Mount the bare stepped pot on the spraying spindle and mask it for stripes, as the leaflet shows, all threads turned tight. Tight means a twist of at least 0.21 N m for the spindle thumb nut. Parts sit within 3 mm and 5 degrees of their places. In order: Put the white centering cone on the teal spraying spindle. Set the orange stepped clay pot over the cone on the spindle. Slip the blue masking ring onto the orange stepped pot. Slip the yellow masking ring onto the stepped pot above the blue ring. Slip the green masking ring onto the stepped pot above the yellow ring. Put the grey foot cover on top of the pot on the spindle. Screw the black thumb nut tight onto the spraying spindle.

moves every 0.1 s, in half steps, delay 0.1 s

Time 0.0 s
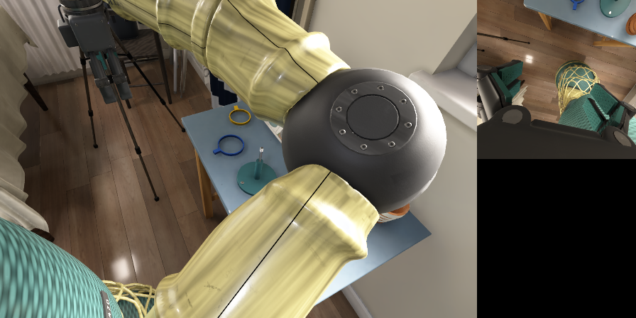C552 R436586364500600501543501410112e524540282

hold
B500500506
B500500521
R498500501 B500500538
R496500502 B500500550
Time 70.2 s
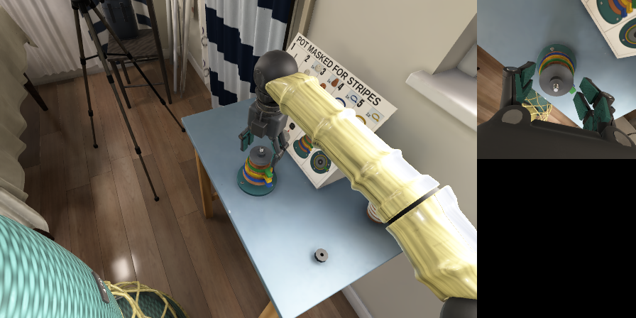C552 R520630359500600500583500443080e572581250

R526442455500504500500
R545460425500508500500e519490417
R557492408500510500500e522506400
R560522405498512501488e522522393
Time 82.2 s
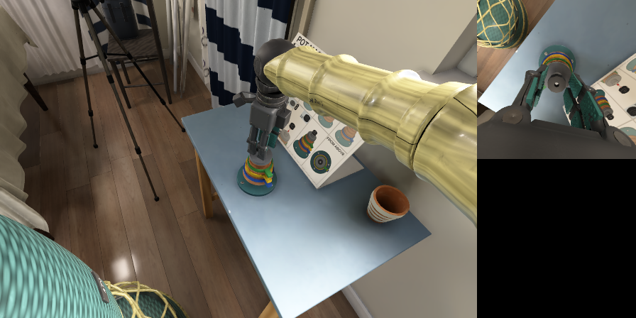C552 R520625359500600500550500587041e556535248

R502502499500394500500
R498500501501394502500e525546497
R498500501501394502500
R502502499501394502500
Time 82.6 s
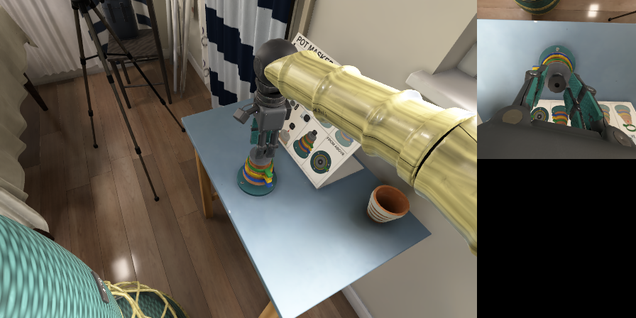C552 R520625359500600500471500596041e561545248

R500500500500396500500
R498500501502398499500e516538501
R498500501501398502500
R500500500501398502500
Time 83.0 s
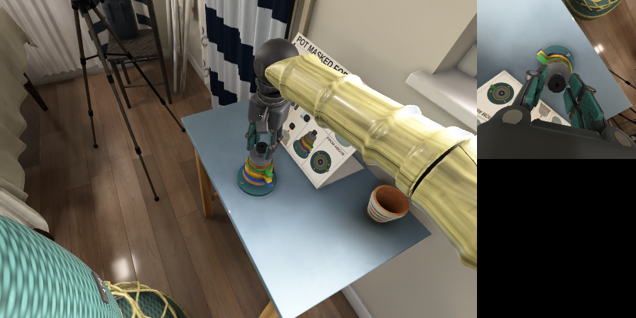C552 R520625359500600500407500537041e566556248

R500500500500400500500
R499500498500400500500e512534501
R500500500501400502500
R500502500501400502500
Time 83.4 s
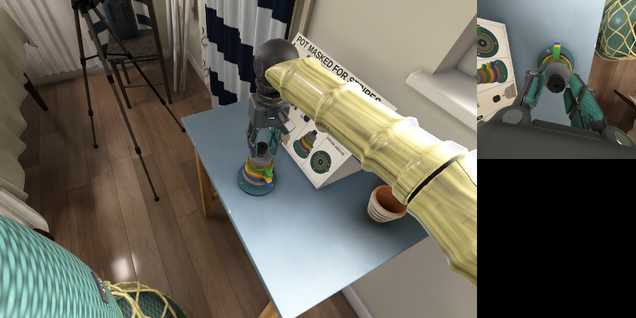C552 R520625359500600500404500471041e568561248

R498500501500400500500
R498500501500400500500
R500500500500400500500e508530503
R500500500501400502500
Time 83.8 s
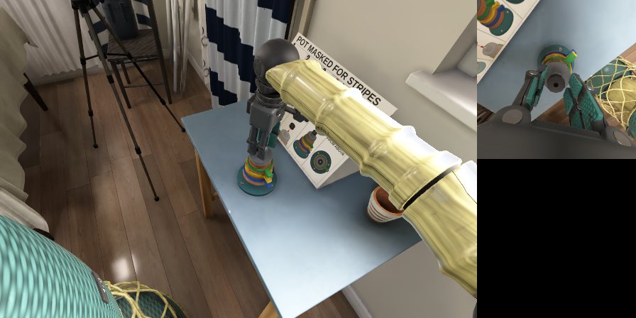C552 R520625359500600500452500412041e569566249

R498502501501398502500
R498500501500398500500
R500500500500400500500e504524505
R500500500500404500500
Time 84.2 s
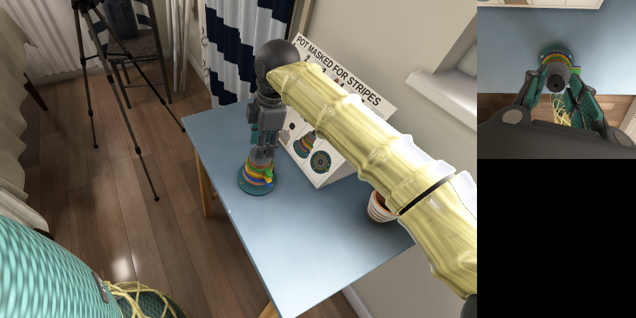C552 R520625359500600500527500404041e571572249

R500500500500418500500
R498500501500438500477
R498500501500468500500
R500500500500490500500
